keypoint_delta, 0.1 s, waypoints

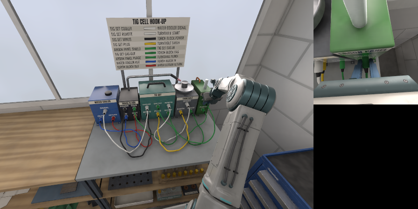R 343 533 733, -7 87 49, 99 0 13, 17. Base. Head -11 37. Camera 653, 0 60 80, 100 0 0

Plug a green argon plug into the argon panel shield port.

R498501508515498504481498500 B500500501 E503502
